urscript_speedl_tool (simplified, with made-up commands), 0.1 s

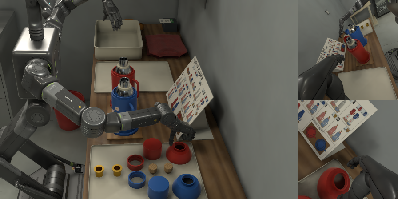R 190 1080 1243, 0 100 0, 90 0 43, 84, tips 15 -3 124, 24 96 125, 6 96 125, -10 40 66, -22 39 59. L -199 811 1921, 0 100 0, -51 0 86, 96, tips 15 30 112, 21 -123 113, 4 -123 114, -12 -124 110, -29 -119 90. Base. Camera 1181, 2 57 82, 100 -4 0

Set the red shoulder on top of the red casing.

right: speedl(in_tool([0.004, -0.001, 0.020, 0.00, 0.00, 0.00]), a=5)
right: rq_move(38)
right: set_thumb([0.000, 0.030, 0.000])
right: set_index([-0.005, -0.031, 0.000])
right: set_middle([0.001, -0.020, 0.000])
right: set_ring([0.000, 0.000, 0.000])
right: set_little([0.000, 0.000, 0.000])
left: speedl(in_tool([0.000, 0.000, 0.000, 0.00, 0.00, 0.00]), a=5)
left: rq_move(0)
left: set_thumb([0.000, 0.000, 0.000])
left: set_index([0.000, 0.000, 0.000])
left: set_middle([0.000, 0.000, 0.000])
left: set_ring([0.000, 0.000, 0.000])
left: set_little([0.000, 0.000, 0.000])
set_base([0.000, 0.000, 0.00])
